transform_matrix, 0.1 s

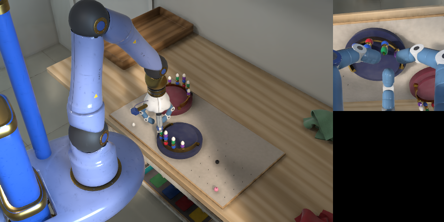R 325 77 119, 0 0 -100, 37 93 0, 25, tips 0 -21 132, 18 10 133, -18 10 132. Base. Camera -158 -833 1141, 36 64 -68, 86 -50 -1
matrix: -0.927 0.375 0.003 0.325 0.375 0.927 0.001 0.077 -0.003 0.002 -1.000 0.119; gripper: 0.025; thumb: 0.000 -0.021 0.132; index: 0.018 0.010 0.133; middle: -0.018 0.010 0.132
base: 0.000 0.000 0.000

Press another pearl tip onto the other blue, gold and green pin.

matrix: -0.899 0.438 0.003 0.315 0.438 0.899 0.000 0.123 -0.003 0.002 -1.000 0.098; middle: -0.017 0.009 0.132
